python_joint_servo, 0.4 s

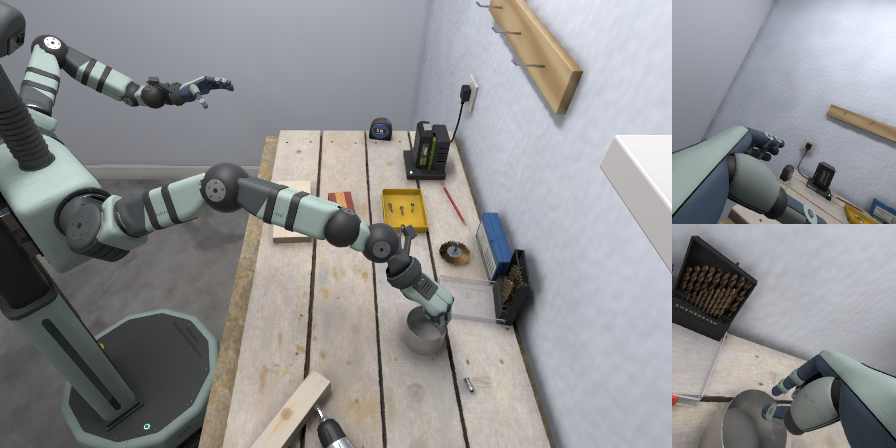R joints 125 35 -59 49 -15 -28 52, 453 -777 91, 17 -13 -98, 10 -98 15, 6, tips 12 25 105, 14 51 107, 5 37 61, -9 34 55. L joints 130 47 26 116 -43 13 -7, 542 81 190, 16 -98 -8, -95 -13 -28, 81, tips 13 10 103, 18 -89 104, 3 -89 105, -11 -90 102. Torso joints 607. Camera -17 -980 814, 49 51 -71, 72 -70 0
right.servo_j([2.189, 0.613, -1.036, 0.855, -0.254, -0.488, 0.899])
right.gripper.move(0.006)
right.move_thumb(0.012, 0.025, 0.105)
right.move_index(0.014, 0.051, 0.107)
right.move_middle(0.005, 0.037, 0.061)
right.move_ring(-0.009, 0.034, 0.055)
left.servo_j([2.276, 0.824, 0.448, 2.032, -0.758, 0.232, -0.121])
left.gripper.move(0.081)
left.move_thumb(0.013, 0.010, 0.103)
left.move_index(0.018, -0.089, 0.104)
left.move_middle(0.003, -0.089, 0.105)
left.move_ring(-0.011, -0.090, 0.102)
torso.move(0.607)

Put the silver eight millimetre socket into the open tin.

right.servo_j([2.261, 0.680, -0.998, 0.913, -0.174, -0.357, 1.018])
right.gripper.move(0.028)
right.move_thumb(0.013, 0.012, 0.104)
right.move_index(0.013, 0.067, 0.106)
right.move_middle(0.005, 0.037, 0.062)
